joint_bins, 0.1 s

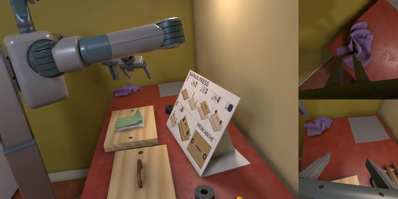R joints 95 32 -103 134 -135 62 -104, 548 6 213, 50 44 -74, 64 -77 -3, 109. L joints 90 65 -101 111 74 -76 74, 583 424 121, 19 9 -98, 43 -90 0, 28. Torso joints 749. Base. Camera -67 -1121 565, 47 81 -36, 83 -54 -14

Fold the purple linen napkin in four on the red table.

125 132 128 128 120 119 123 216 125 128 128 124 128 131 128 55 128 128 128 128
